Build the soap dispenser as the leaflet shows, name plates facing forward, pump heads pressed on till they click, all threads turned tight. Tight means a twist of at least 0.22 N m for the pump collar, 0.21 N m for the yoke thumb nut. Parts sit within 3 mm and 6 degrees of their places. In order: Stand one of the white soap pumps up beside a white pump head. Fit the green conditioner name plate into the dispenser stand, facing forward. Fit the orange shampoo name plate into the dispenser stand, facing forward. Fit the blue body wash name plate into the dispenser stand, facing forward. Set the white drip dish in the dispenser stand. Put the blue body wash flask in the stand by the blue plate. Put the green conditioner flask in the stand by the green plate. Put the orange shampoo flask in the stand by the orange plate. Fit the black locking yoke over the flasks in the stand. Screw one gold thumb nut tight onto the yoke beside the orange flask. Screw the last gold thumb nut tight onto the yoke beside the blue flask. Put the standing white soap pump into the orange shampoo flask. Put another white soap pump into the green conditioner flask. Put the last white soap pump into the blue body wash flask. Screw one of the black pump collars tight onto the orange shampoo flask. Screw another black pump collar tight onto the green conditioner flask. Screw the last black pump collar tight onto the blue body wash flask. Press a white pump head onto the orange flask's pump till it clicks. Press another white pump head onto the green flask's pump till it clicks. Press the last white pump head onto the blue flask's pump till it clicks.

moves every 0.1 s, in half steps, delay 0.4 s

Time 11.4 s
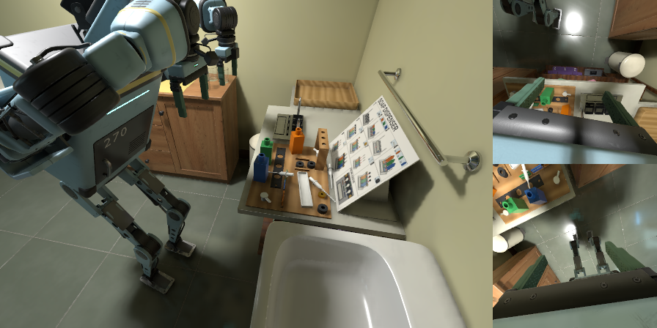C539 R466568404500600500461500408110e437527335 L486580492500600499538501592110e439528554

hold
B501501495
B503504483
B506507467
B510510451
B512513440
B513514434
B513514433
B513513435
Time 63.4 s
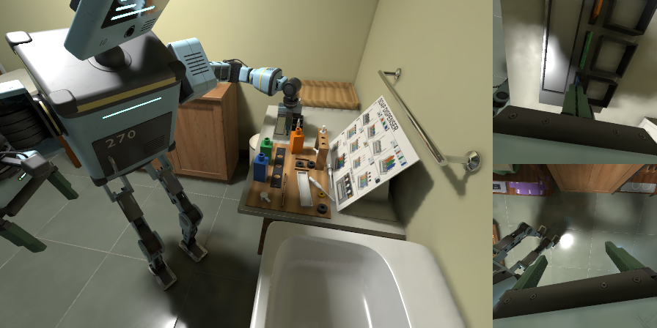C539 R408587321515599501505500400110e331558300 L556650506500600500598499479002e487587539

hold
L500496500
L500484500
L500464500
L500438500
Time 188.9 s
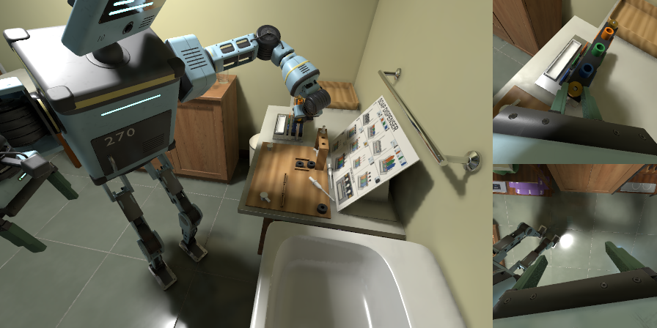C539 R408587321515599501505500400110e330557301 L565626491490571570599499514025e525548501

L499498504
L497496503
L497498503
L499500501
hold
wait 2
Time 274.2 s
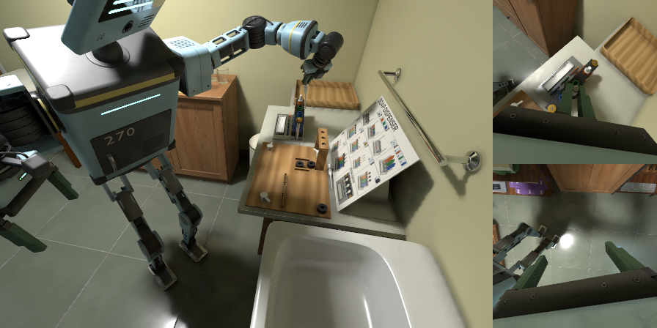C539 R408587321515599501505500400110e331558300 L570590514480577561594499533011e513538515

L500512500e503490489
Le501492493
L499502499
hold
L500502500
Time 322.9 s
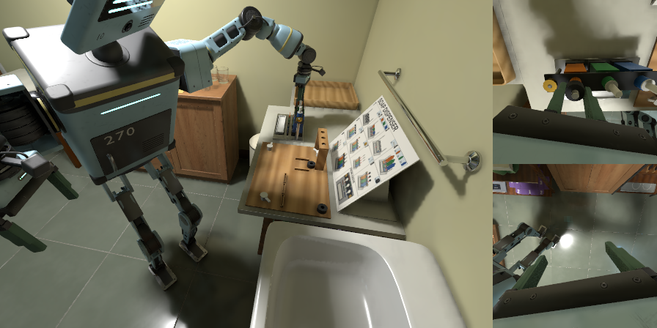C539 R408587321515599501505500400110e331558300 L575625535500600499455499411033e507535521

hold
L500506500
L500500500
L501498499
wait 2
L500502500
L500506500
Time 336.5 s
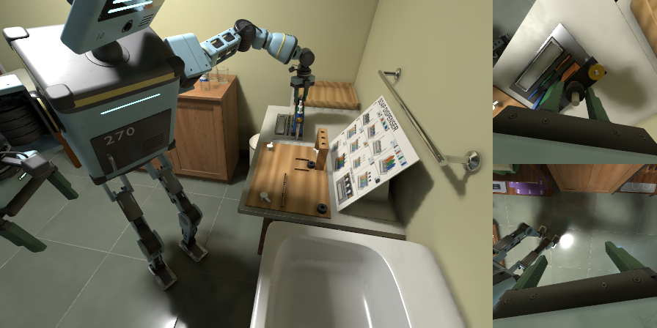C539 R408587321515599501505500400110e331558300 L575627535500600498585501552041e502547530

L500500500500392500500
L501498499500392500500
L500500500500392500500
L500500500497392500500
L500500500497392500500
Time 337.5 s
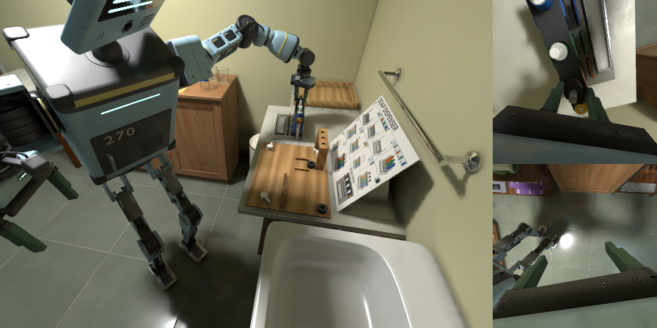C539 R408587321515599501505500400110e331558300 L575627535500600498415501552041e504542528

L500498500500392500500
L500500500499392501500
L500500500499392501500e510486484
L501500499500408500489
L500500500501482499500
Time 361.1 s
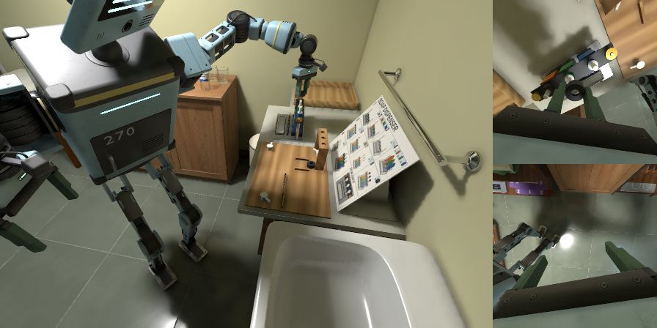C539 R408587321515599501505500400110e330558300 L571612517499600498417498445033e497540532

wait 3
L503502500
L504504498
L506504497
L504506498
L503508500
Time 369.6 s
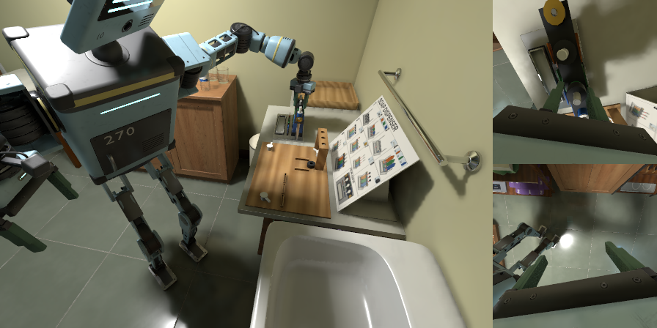C539 R408587321515599501505500400110e330558300 L572627519500600498588499452041e498550534

L500500500500394503500
L500500500500392503500
L501500499500392500500e500500500
L500500500500394500500
L500500500499394501500
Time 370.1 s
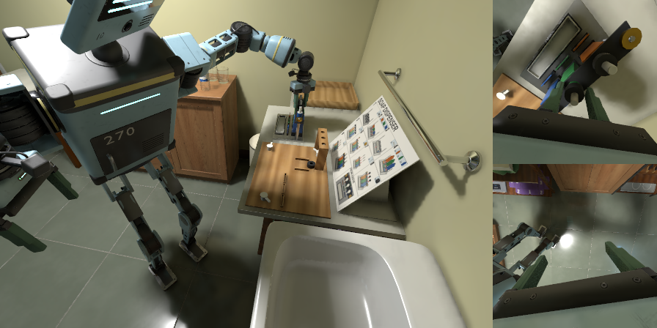C539 R408587321515599501505500400110e331558300 L572627519500600498587501549041e499549533

L500500500499392501500
L500500500500392500500
L500500500500394500500
L500500500499394501500
L500500500499392501500e500500500
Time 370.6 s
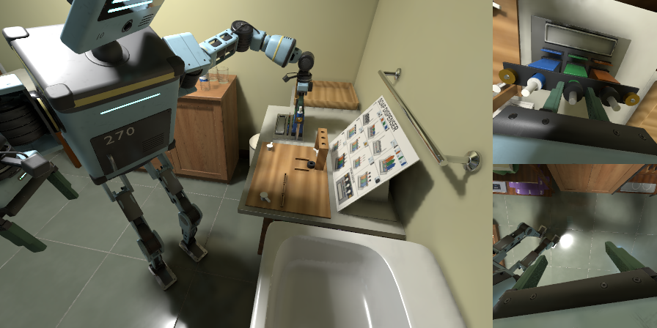C539 R408587321515599501505500400110e331558300 L572627519500600498504502600041e499548533

L500500500500392500500
L499500499500394500500
L500498500499394501500
L501498499499394501500
L500500500500392500500
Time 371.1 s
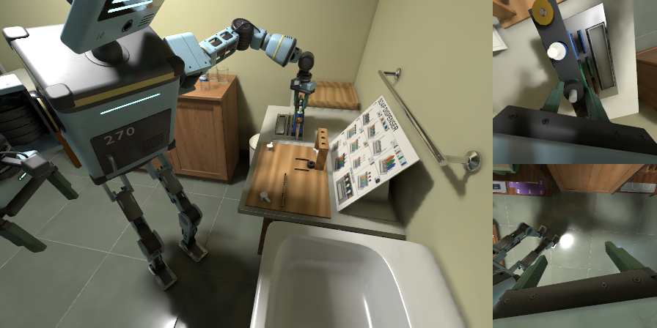C539 R408586321515599501505500400110e330557300 L572627519500600498417501556041e499546532

L500500500500394500500
L500500500499394501500e501500499
L500500500499406501489
L500500500500482500500
L500500500501564499500
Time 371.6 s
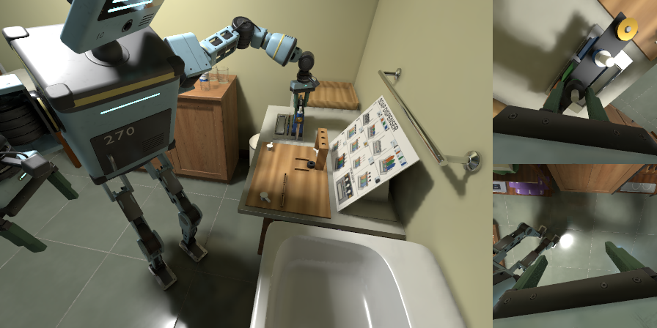C539 R408587321515599501505500400110e330557300 L572627519500600498409499460041e500544531

L501500501501602499500
L501500501500610500500
L500500500500608500500
L500502500501604499500
L500502500501578499500
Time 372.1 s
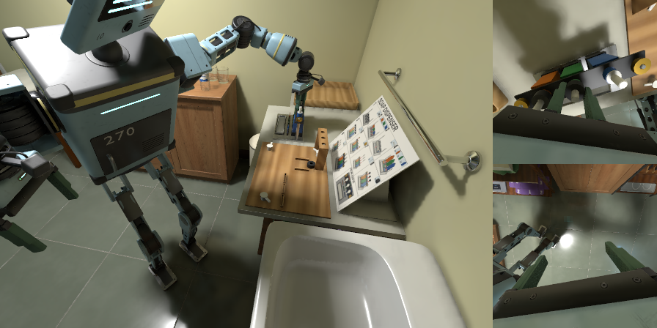C539 R408587321515599501505500400110e331558300 L572627519500600498416499446033e500545531

L500500500500552500500
L500500500500538500500
L500500500500534500500
L499500501500536500500
L499500501500540500500
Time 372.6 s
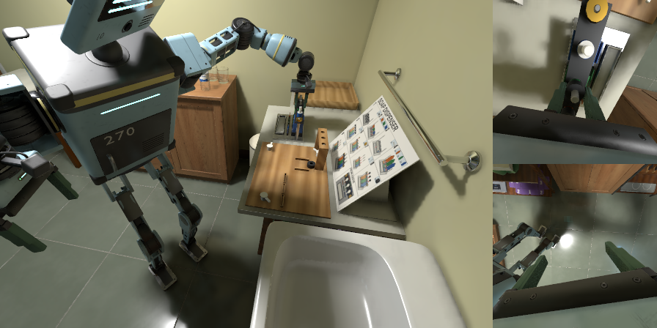C539 R408587321515599501505500400110e331558300 L572627519500600498405500530033e500546532

L500500500500566500500
L500502500500588500500
L499502501501574499500
L499502501501550499500
L499502501501538501500
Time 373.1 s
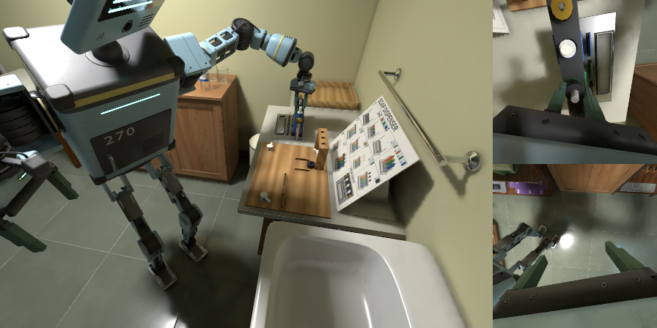C539 R408587321515599501505500400110e331558300 L572627519500600498423501564033e499546532

L499502501501536501500
L499502501500536500500
L499502501500540500500
L499502501500564500500e499510504
L499502501500592500500
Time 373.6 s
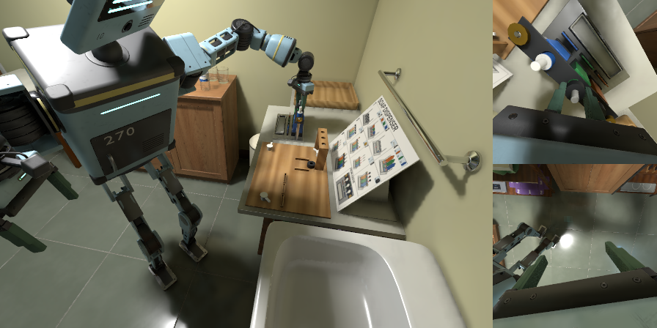C539 R408587321515599501505500400110e331558300 L572627519500600498469502595033e499547532

L497502503501606499500
L499502504501608499500
L499502504500608500500
L499502504500608500500
L500502506501608499500
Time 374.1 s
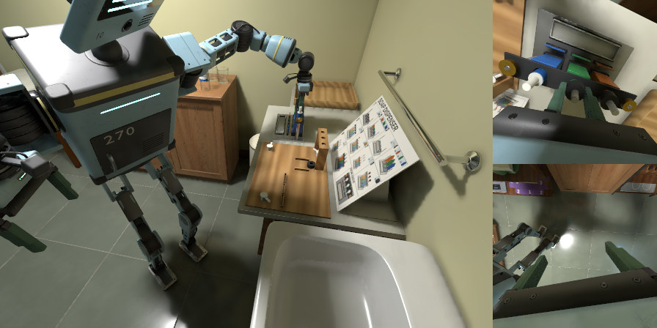C539 R408587321515599501505500400110e330557301 L572627518500600498531502595033e499548533

L500502506501602499500
L500502506500578500500
L502502507500550500500
L502502507501538499500
L502502507501536499500
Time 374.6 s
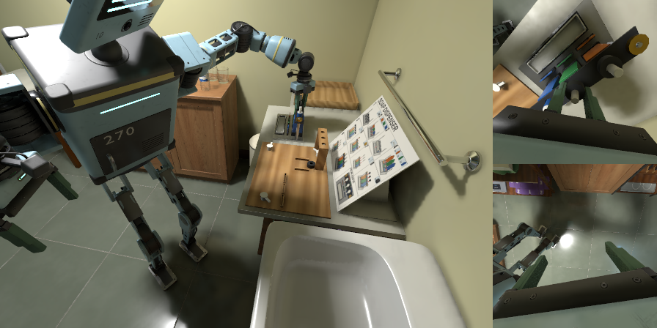C539 R408587320515599501505500400110e330557301 L572627518500600498597500524033e499549533

L502502507501534499500e497508503
L502502507501540499500
L502502507501566499500
L502502507501592499500
L502502507501604499500
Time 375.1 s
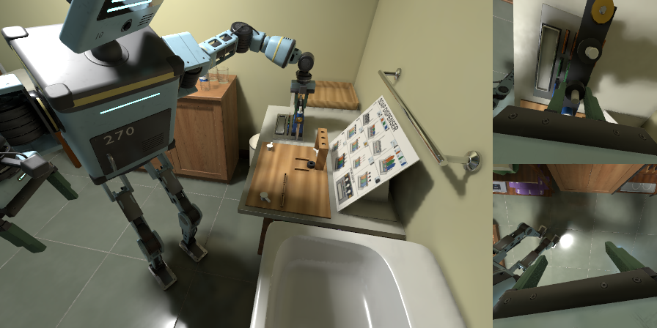C539 R408587320515599501505500400110e330558300 L572627518500600498597500477033e498550534

L503502506501602499500
L503502506501578499500
L503502506500550497500
L503502506500538497500
L502502504501536499500
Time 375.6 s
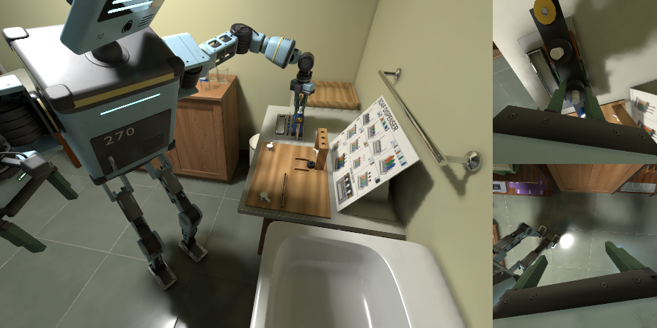C539 R408587320515599501505500400110e331558300 L571627518499600498555499417033e499551534

L502502504501536499500
L502502504501532499500
L502502504501520499500
hold
hold
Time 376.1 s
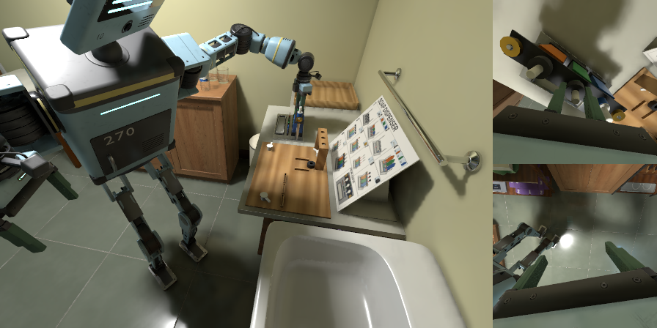C539 R408587321515599501505500400110e331558300 L571627518499600498512498401033e498551534

L500500500500500500500
hold
hold
hold
L501500501500452500509
L502500504500408500500
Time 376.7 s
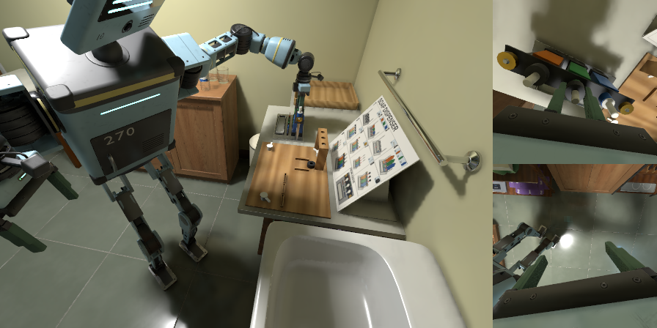C539 R408587321515599501505500400110e331558300 L571627518499600498498498400033e498551534

L503500503500392500500
L501500501500392500500
L501500499500392500500
L500500500499394501500
L500500500499392501500
L500500500500392500500e499500501
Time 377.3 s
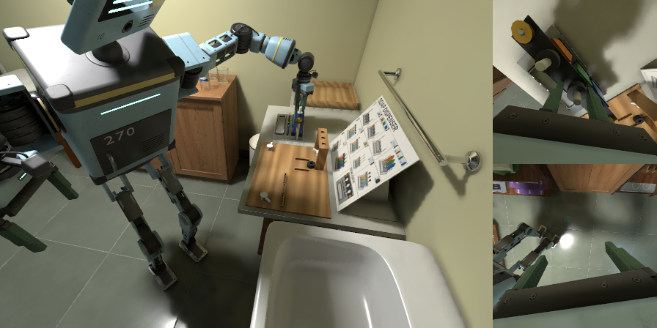C539 R408587321515599501505500400110e331558300 L572627519500600499560499420042e499550534

L500500500500392500500
L500500500499392501500
L500500500499392501500
L501500499500390500500
L500500500501392501500
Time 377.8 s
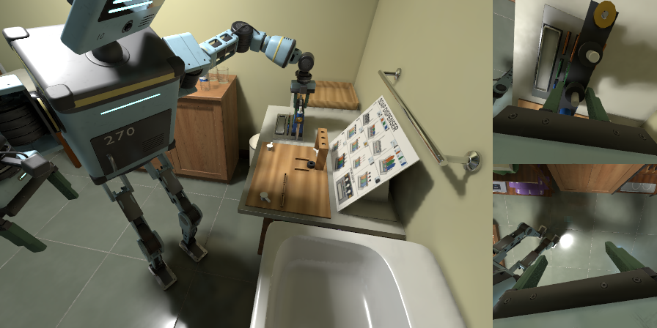C539 R408586321515599501505500400110e331558300 L572627519500600498600500508042e499549533

L500500500499392501500
L500500500499392501500
L499500501499392501500e500500500
L500500500500392500500
L500500500500392500500
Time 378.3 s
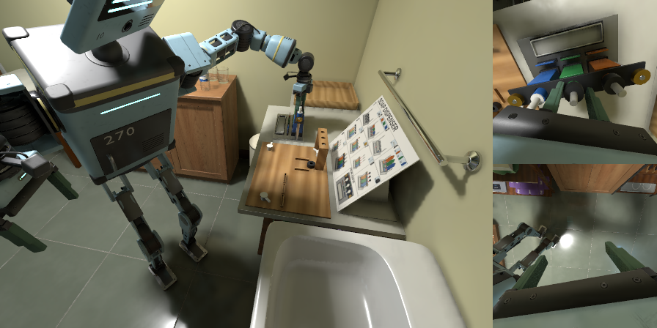C539 R408587321515599501505500400110e330558300 L572627519500600499545501589042e499547532

L500500500499392501500
L501498499499392501500
L499500499500394500500
L500500500500392500500
L500500500499392501500
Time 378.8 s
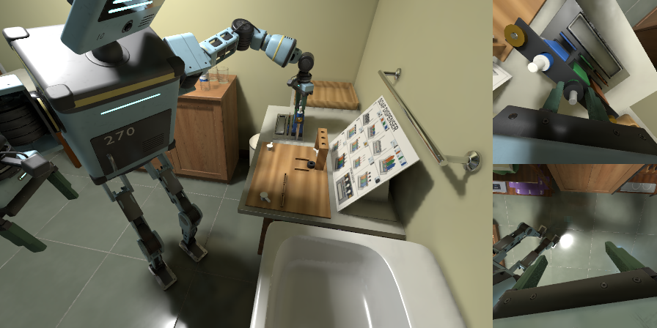C539 R408587321515599501505500400110e331558300 L572627519500600498447501585042e500546532

L500500500499390501500e501498499
L500500500500392500500
L500500500500392500500
L500498500500390500500
L500500500499406501489
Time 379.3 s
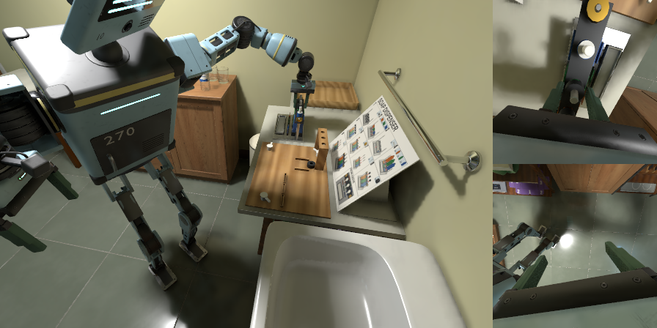C539 R408587321515599501505500400110e331558300 L572627519500600498400500499042e500544531

L501500499500484500500
L501500499500564500500
L501500501500602500500
L501502501501608499500
L500502500501608499500
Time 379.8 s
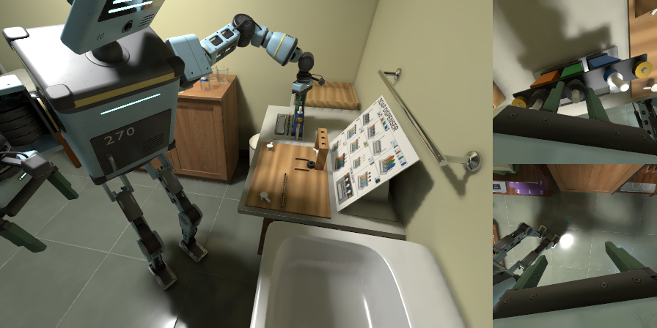C539 R408587321515599501505500400110e331558300 L572627519500600498438498421034e501542530

L500500500501608499500
L500500500499608499500
L500502500499608499500
L500502500501608499500
L500502500501608499500e497512506
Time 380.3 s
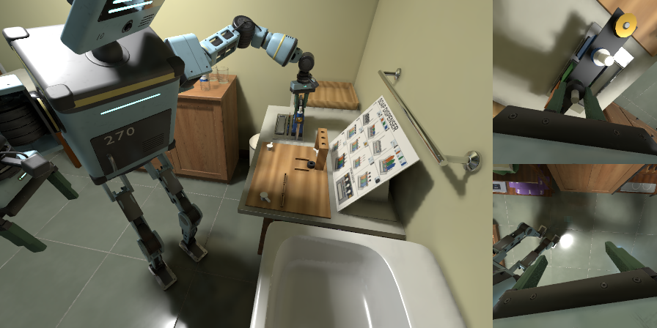C539 R408587321515599501505500400110e331558300 L572627519500600499400500504033e500544531

L500502500500608500500
L499502501500604500500
L499502501501580499500
L499502501500552500500
L499502501500538500500
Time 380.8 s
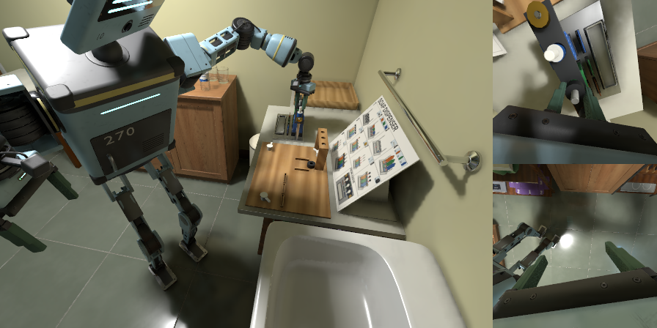C539 R408587321515599501505500400110e330558300 L572627519500600498451502587033e500547532

L499502501500534500500
L497502503500536500500
L497502503500540500500
L499502504500564500500
L499502504500586500500
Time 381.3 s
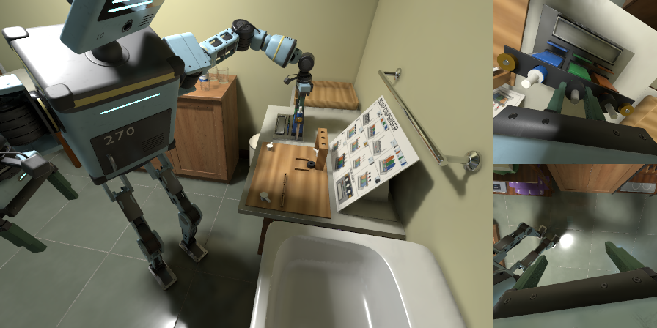C539 R408587321515599501505500400110e330558300 L572627518500600498509502600033e499547532

L499502504500576500500
L499502504500550500500
L499502504500538500500
L499502504501536501500
L500502506501536501500
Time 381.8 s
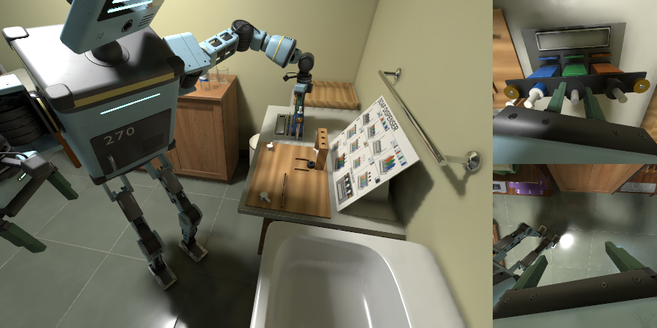C539 R408587320515599501505500400110e330558300 L572627518500600498562502578033e499548533

L500502506500540500500
L500502506501564499500
L500502506501592499500e496508504
L500502506501604499500
L500502506501608499500
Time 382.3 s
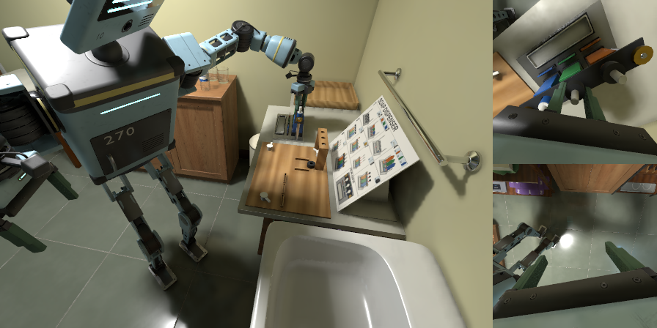C539 R408587321515599501505500400110e330558300 L572628518500600498587501550033e499548533

L502502507501608499500
L502502507501608499500
L502502507501608499500
L503502506500608497500
L503502506500608497500
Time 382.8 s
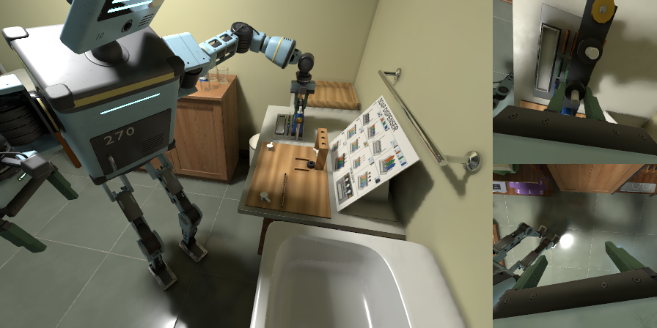C539 R408587321515599501505500400110e330558300 L572628518499600498593500463033e499550533

L503502506500600497500
L503502506500562497500
L503502503501522499500
hold
hold
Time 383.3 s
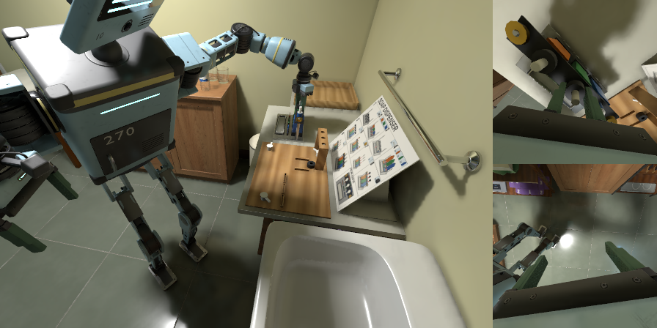C539 R408587321515599501505500400110e330558300 L571628518499600498518498402033e499551534

L500500500500500500500
hold
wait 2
L501500501500456500508
L502500504500412500500
L502500504500398500500
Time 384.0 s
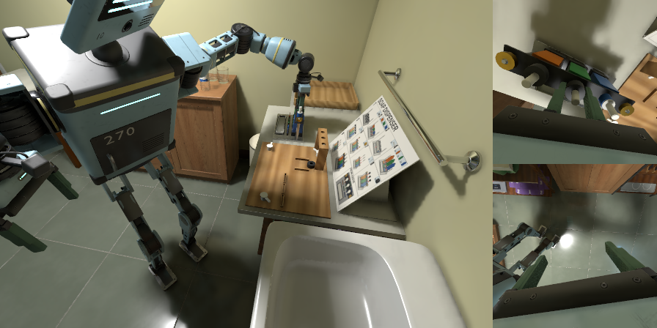C539 R408587321515599501505500400110e331558300 L572628518499600498499498400033e499551534

L501500501500398500500
L500500500500396500500
L499500499500396500500
L500500500500398500500
L500500500499398501500e499504501
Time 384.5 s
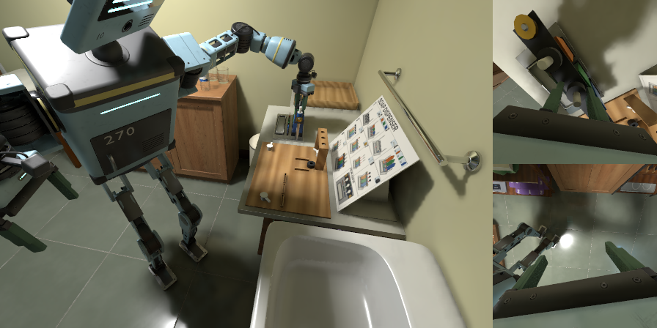C539 R408587321515599501505500400110e330558300 L572628519500600498565499424041e499549533

L500500500499396501500
L500500500499396501500
L500500500500396500500
L500500500501398501500
L500500500499398501500
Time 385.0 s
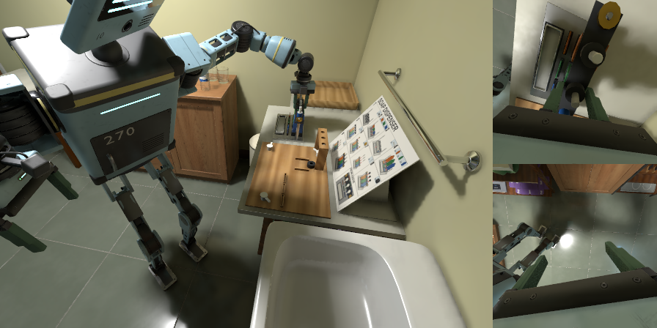C539 R408587321515599501505500400110e330558300 L572628519500600498599500512041e499549533

L501500499499396501500
L500500500499396501500
L500500500500398500500
L500498500500396500500
L499500499499396501500
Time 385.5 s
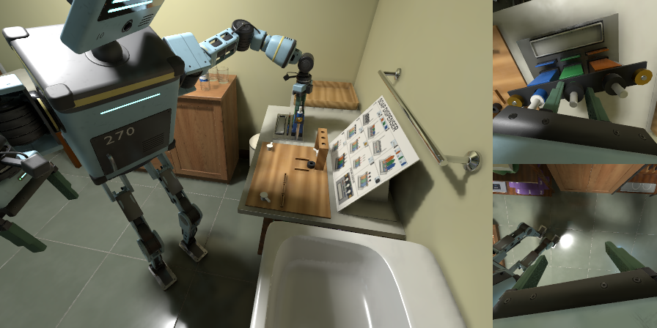C539 R408587321515599501505500400110e331558300 L572628519500600498545502589041e500547532

L500500500499398501500
L501500501500412500489
L500500500500482500500
L499500499500560500500e497512506
L500500500500598500500
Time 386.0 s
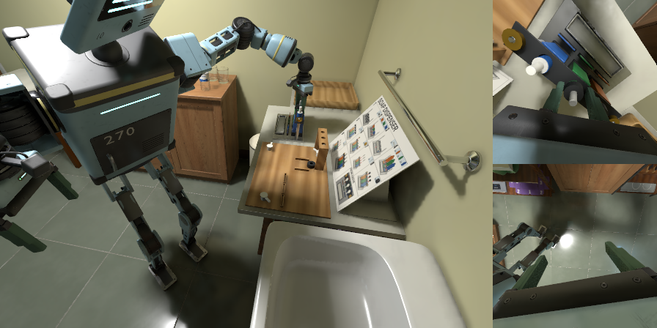C539 R408587321515599501505500400110e330558300 L572628519500600498452502588041e500545531

L499500501500604500500
L499500501501602499500
L499502501501600499500
L499500501500576500500
L499500504500548500500
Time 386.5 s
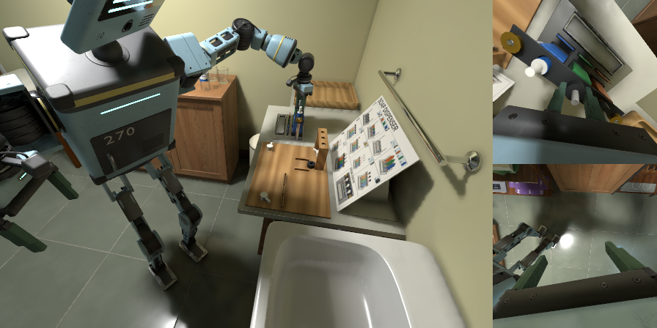C539 R408587321515599501505500400110e330558300 L572628519500600498493502600033e500547532

L499500504500536500500
L499500504500534500500
L499500504500534500500
L499500504500538500500
L499500504501562501500
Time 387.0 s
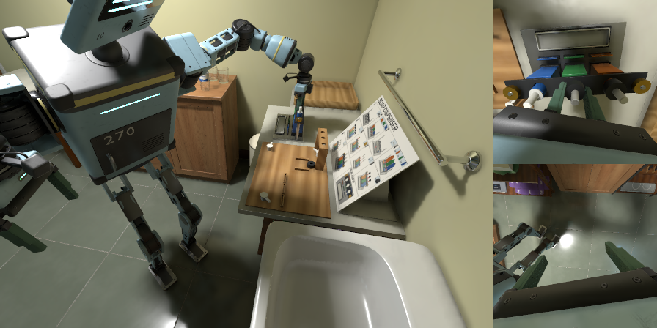C539 R408587321515599501505500400110e330558300 L572628518500600498554502584033e500547532

L499502504503588500500
L500502506501600499500
L500502506500604500500
L500502506501604499500
L500502506501600499500
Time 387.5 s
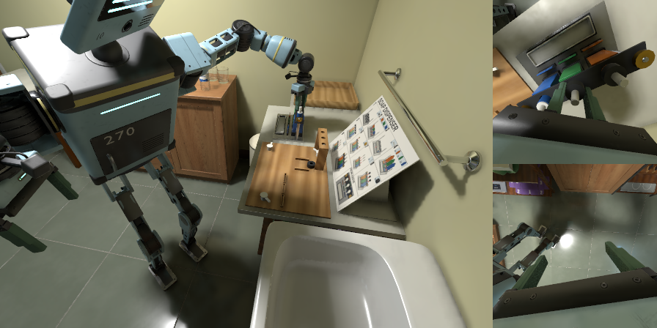C539 R408587321515599501505500400110e330558300 L572628518500600498590501544033e499548533

L502502507501576499500
L502502507501548499500
L500500500500494500500
hold
hold
